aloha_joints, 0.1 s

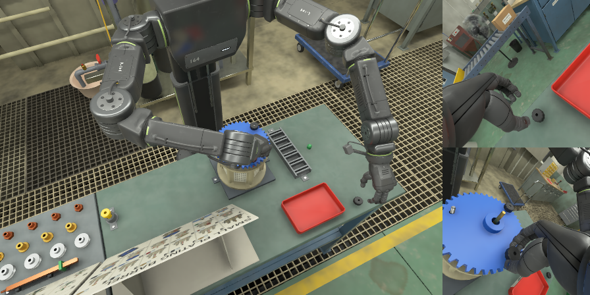R joints 90 31 -94 82 126 -72 -73, 502 -53 187, 0 0 -100, -45 89 0, 20, tips 13 22 104, 20 55 105, 6 55 105, -9 36 47, -18 36 43. L joints 90 25 -125 48 108 -28 10, 720 225 82, 0 0 -100, -98 22 0, 37, tips 13 -14 104, 20 -64 105, 5 -64 105, -9 -34 56, -18 -33 50. Torso joints 769. Base. Camera 837 -281 824, -53 21 -82, 44 90 -6
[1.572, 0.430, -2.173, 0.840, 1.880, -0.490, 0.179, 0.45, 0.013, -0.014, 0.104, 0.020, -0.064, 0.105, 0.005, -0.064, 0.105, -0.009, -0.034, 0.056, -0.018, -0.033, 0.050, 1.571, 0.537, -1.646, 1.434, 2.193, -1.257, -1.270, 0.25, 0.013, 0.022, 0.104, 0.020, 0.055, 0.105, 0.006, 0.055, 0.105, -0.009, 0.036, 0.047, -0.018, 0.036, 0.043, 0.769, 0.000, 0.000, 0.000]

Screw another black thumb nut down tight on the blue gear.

[1.571, 0.430, -2.173, 0.839, 1.880, -0.489, 0.179, 0.45, 0.012, -0.015, 0.104, 0.020, -0.064, 0.105, 0.006, -0.064, 0.105, -0.009, -0.034, 0.055, -0.017, -0.033, 0.050, 1.573, 0.565, -1.660, 1.479, 2.170, -1.183, -1.178, 0.06, 0.014, 0.032, 0.102, 0.019, 0.051, 0.104, 0.005, 0.049, 0.104, -0.009, 0.036, 0.047, -0.018, 0.035, 0.043, 0.769, 0.000, 0.000, 0.000]
